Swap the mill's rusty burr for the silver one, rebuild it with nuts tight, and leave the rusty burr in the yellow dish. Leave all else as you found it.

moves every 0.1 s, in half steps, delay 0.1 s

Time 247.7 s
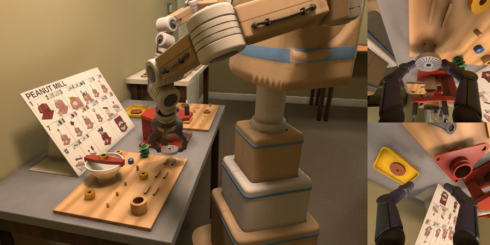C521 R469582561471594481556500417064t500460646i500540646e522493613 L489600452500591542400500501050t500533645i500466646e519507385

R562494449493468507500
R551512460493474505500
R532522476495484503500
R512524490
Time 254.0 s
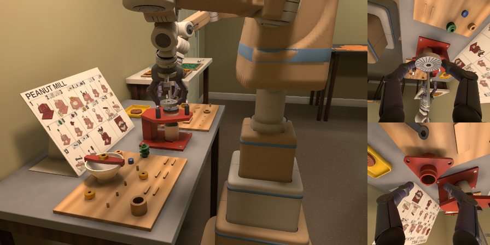C521 R481585550471591469573500431064t500460646i500540646e539496604 L489559467496590543400500492050t500533645i500466646e489479386

L502416565502490500500
L503418569502490500500
L504424573500488500500
L503430578502488500500
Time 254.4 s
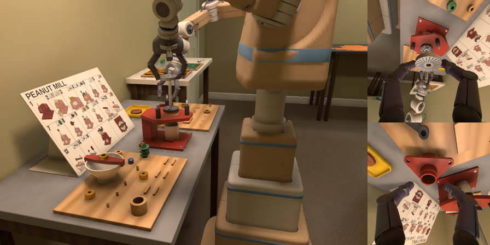C521 R481585550471591469573500431064t500460646i500540646e539496604 L489542481493590543401500485050t500533645i500466646e488467401

L502442574502490500500
L501458564502490500500
L503490545502492501500
L503518530502496501500e496508534
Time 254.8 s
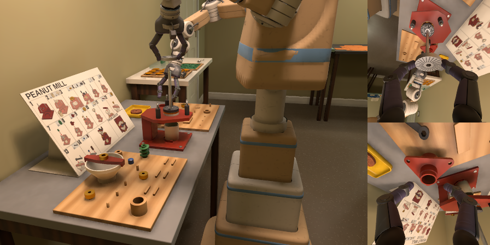C521 R481585551471591469573500431064t500460646i500540646e539496604 L489532497490590542403500476050t500533645i500466646e488461415

L501530512e494516518
L500526500
L503514497
L503502497
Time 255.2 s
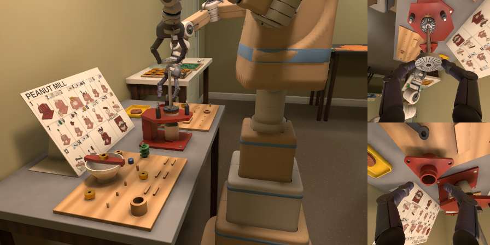C521 R481585551471591469573500431064t500460646i500540646e539496604 L489538499490590543403501476050t500533645i500466646e487464417

hold
hold
L501504496500498500500
L501510494
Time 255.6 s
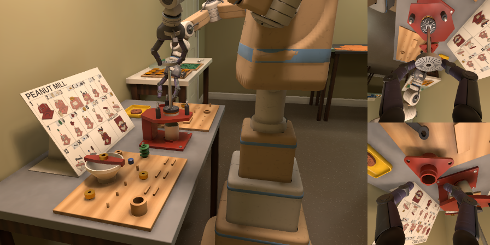C521 R481585551471591469573500431064t500460646i500540646e539496604 L489538499489590543403500475050t500533645i500466646e487465417

L501516494
L501518496
L503518497
L503516497
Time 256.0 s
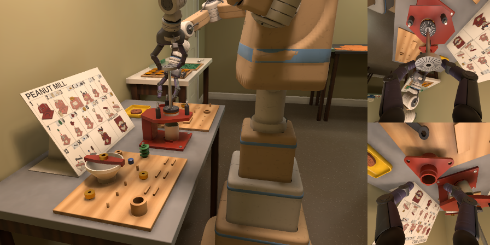C521 R481585551471591469573500431064t500460646i500540646e539496604 L489543499489590543403500475050t500533645i500466646e486467418

L503516497
L501512498
L501504498
hold
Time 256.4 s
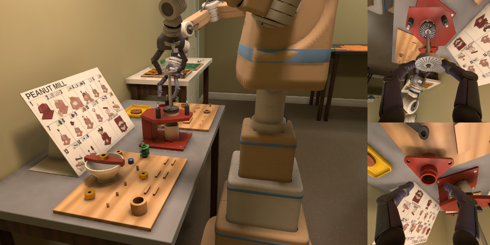C521 R481585550471591469573500431064t500460646i500540646e539496604 L489546499489590543403500475050t500533645i500466646e485469418

hold
L501506498500498500500
L501518498
L504532499
L502542500
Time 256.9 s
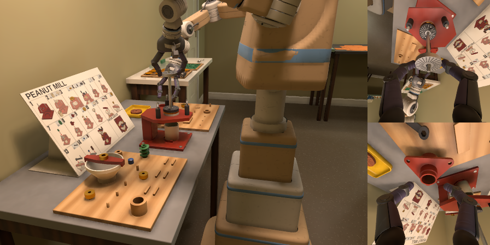C521 R481585551471591469573500431064t500460646i500540646e539496604 L489549499489590542403500474050t500533645i500466646e485472419

L501548498
L501550496
L503552497e493536504
L501552498e495534503
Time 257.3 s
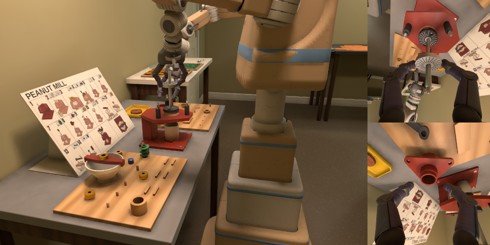C521 R481585551471591469573500431064t500460646i500540646e539496604 L489560499489590542403501474050t500533645i500466646e483480420

L501550498
L503548497
L501542498
L501534498
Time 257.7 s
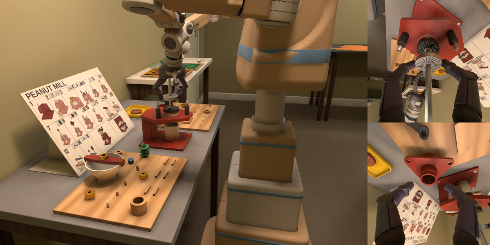C521 R481585551471591469573500431064t500460646i500540646e539496604 L489572499489590542403500474050t500533645i500466646e482488421

L501522498
L503516497
L503510497
L501506498
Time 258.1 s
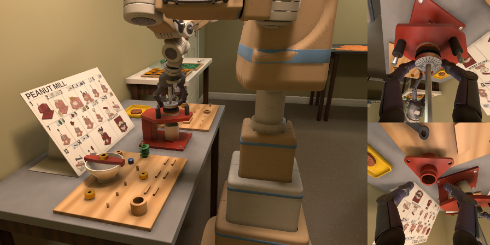C521 R481585551471591469573500431064t500460646i500540646e539497604 L489577499489590542403501474050t500533645i500466646e482492421

L501502498
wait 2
Lt500485497i500522495
Lt500501500i500501500
Lt500502500i500498500
Lt500504500i500496500
Lt500509500i500491500
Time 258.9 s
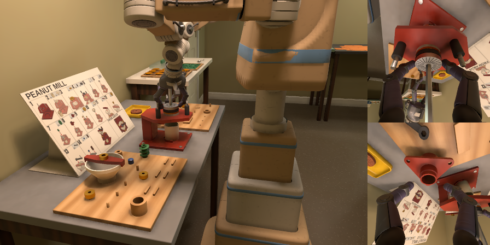C521 R481585551471591469573500431064t500460646i500540646e539497604 L489578499489590542403500474055t500536646i500464647e482492421

Lt500511500i500490500
L502498500t500507500i500494500
hold
hold
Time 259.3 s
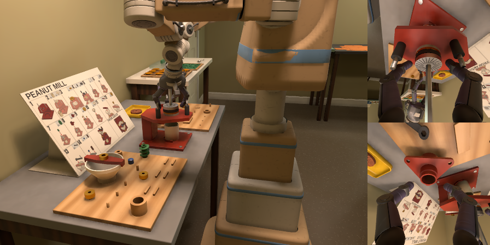C521 R481585550471591469573500431064t500460646i500540646e539497604 L489578499489590542403500474073t500545646i500456647e482493421

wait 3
L503492495
L504482491
L504468484
L507452478
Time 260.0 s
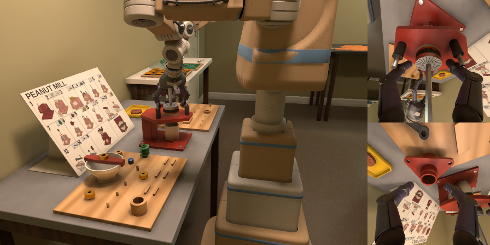C521 R481585551471591469573500431064t500460646i500540646e539497604 L489576498489590542403500474073t500545646i500456647e482490420

L508452475
L507462480
L505476486
hold
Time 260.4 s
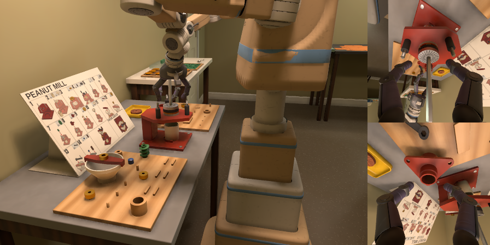C521 R481585550471591469573500431064t500460646i500540646e539497604 L490567493489590543403500474073t500545646i500456647e482485416

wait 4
L502498500
hold
hold
hold
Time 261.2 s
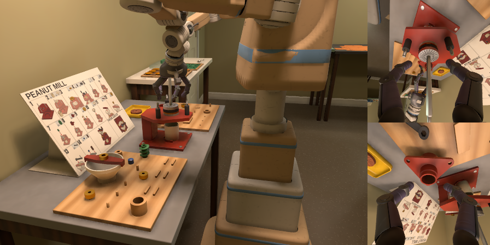C521 R481585550471591469573500431064t500460646i500540646e539497604 L491567494489590542403500474073t500545646i500456647e482484416

L501484498t500488500i500511500
L496474493500504500500t500493500i500510499
L483478473500516500500t500496500i500504500e503486460
L468486454500526500500t500496500i500505500e504494433
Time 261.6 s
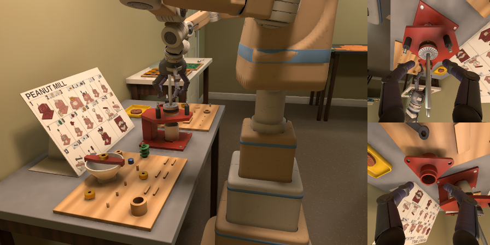C521 R481585551471591469573500431064t500460646i500540646e539496604 L489564491491590543402500479057t500538646i500464646e482482412

L459496444500534500500t500489499i500515498e507504428
L457508441500536500500t500496500i500504500e509512436
L456520439500536502500t500492499i500513498e510512448
L457530443500536502500t500503501i500495501e507514461
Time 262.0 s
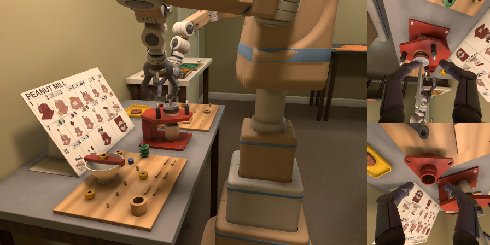C521 R481585550471591469573500431064t500460646i500540646e539496604 L480566479502590544400500504043t500531645i500472646e484483398

L457542443498538500500e502522475
L457554443498538500500e501528494
L457564443499536502500e497530503
L458570445499534502500e494530518
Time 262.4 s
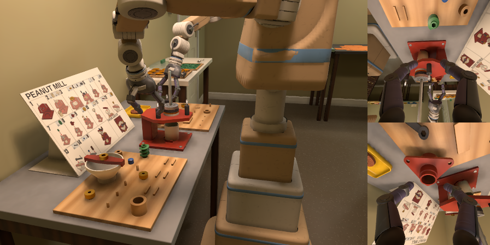C521 R481585550471591469573500431064t500460646i500540646e539496604 L470577467514590541405500532049t500533646i500468647e485488394

L468574454499528502500
L477572466499522502500
L489554482500512502500
L497534495
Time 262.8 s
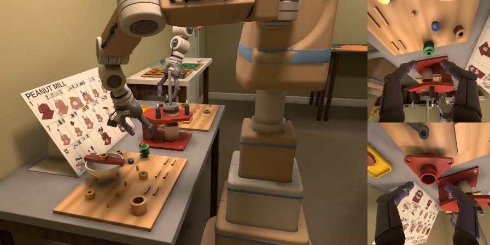C521 R481585550471591469573500431064t500460646i500540646e539496604 L465592460520590538412500547049t500533646i500468647e484496399

L502516500
hold
hold
hold
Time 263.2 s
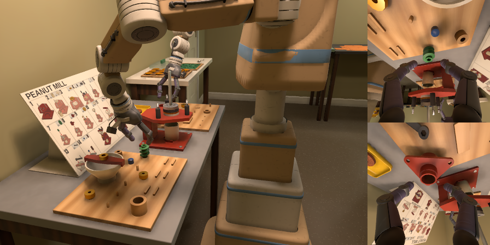C521 R481585550471591469573500431064t500460646i500540646e539496604 L465595460520590538412500547049t500533646i500468647e483498399

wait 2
L503506503
L506516507
L509526512
L510532514500498500500
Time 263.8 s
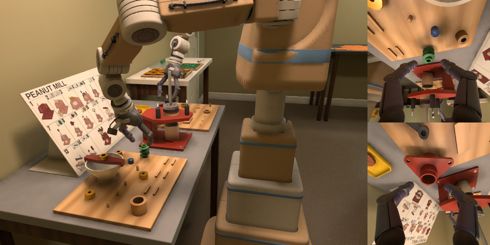C521 R481585550471591469573500431064t500460646i500540646e539496604 L465597461520590538412500547049t500533646i500468647e483500401

L510530514
L509520510
L505508503
hold
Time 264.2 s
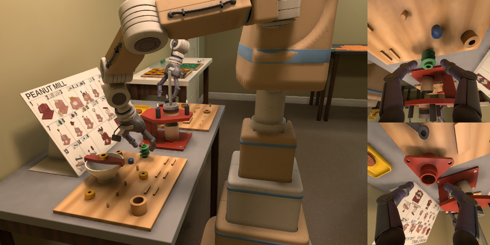C521 R481585550471591469573500431064t500460646i500540646e539496604 L466603463520590538411500546049t500533646i500468647e483504404

L502498500
hold
Lt500495500i500505500
hold
Lt500495500i500505500
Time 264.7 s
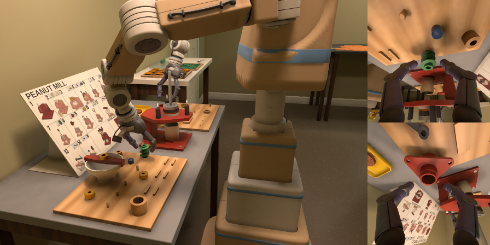C521 R481585550471591469573500431064t500460646i500540646e539496604 L466603463520590538411500546041t500529646i500471647e483504404

Lt500494500i500505500
Lt500494500i500505500
Lt500494500i500505500
Lt500494500i500505500
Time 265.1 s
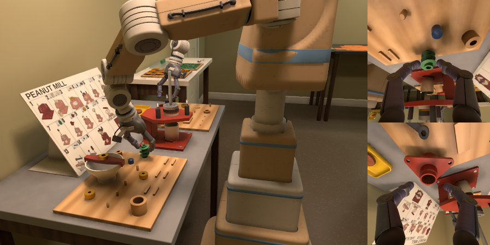C521 R481585550471591469573500431064t500460646i500540646e539496604 L466603463520590538411500546031t500523646i500476647e483504404

Lt500497500i500505500
Lt500495498i500507498
Lt500491496i500514495
Lt500486494i500520492
L502490500t500487495
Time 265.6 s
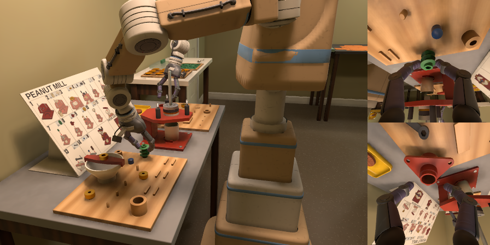C521 R481585550471591469573500431064t500460646i500540646e539496604 L466603463520590538411500546028t500522646i500477646e483504404

L502482500t500487495
L502470500t500487496
L504462499i500519493
L503464497
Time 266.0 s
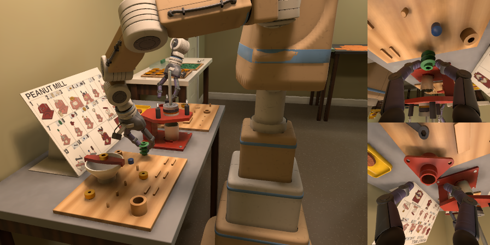C521 R481585550471591469573500431064t500460646i500540646e539496604 L466599464519590538411500546027t500521646i500478646e483500402

L502472500
L502482500
hold
hold
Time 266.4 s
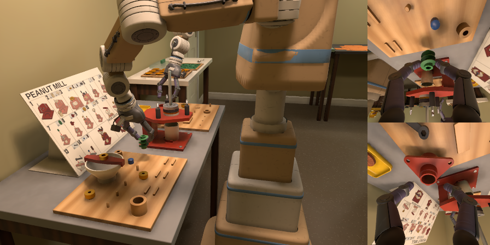C521 R481585550471591469573500431064t500460646i500540646e539496604 L467595463519590538411500546027t500521646i500478646e483498401

hold
L502484500
L505468503500498500500
L509442512500492500500
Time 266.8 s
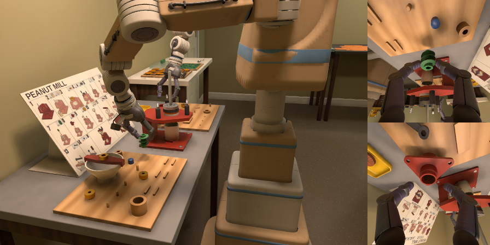C521 R481585550471591469573500431064t500460646i500540646e539496604 L467592464519590538411500545027t500521646i500478646e483496400

L518422522500486500500
L524406531500482500500e503446489
L528400536500480500500
L528396540500476498500
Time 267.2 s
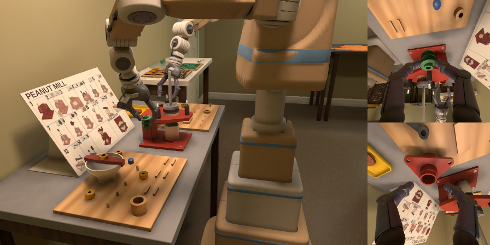C521 R481585550471591469573500431064t500460646i500540646e539496604 L471573470514591540406499534027t500521646i500478646e484486396

L528398540500476498500
L531400542500474498500
L533402543500474498500
L534404547501472498500
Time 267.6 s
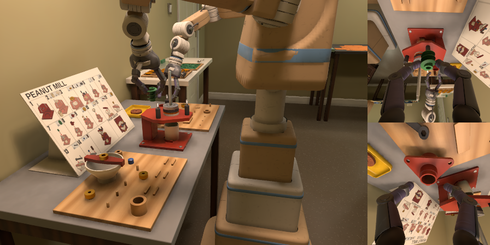C521 R481585550471591469573500431064t500460646i500540646e539496604 L477552479506591542401500515027t500521646i500478646e486475398

L535406551502472500500e509444537
L536408555500468500500e513436546
L539412556500466498500
L540422554501468498500
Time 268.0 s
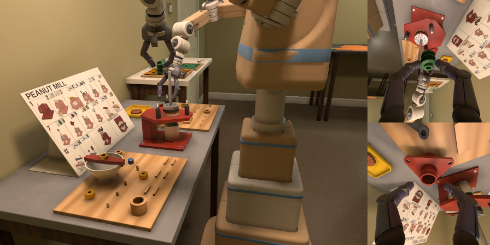C521 R481585550471591469573500431064t500460646i500540646e539496604 L484533491496591542400500491027t500521646i500478646e489462407

L534440547501472498500
L525478533500478498500
L518508522500484500500
L509526510
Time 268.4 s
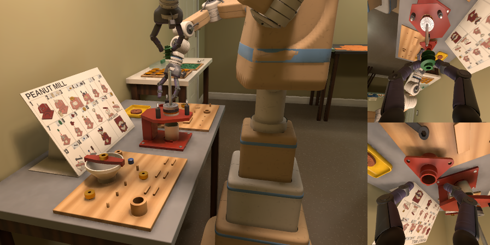C521 R481585551471591469573500431064t500460646i500540646e539496604 L489527499489591541403500474027t500521646i500478646e491457417

L504526501
L503516497
hold
hold
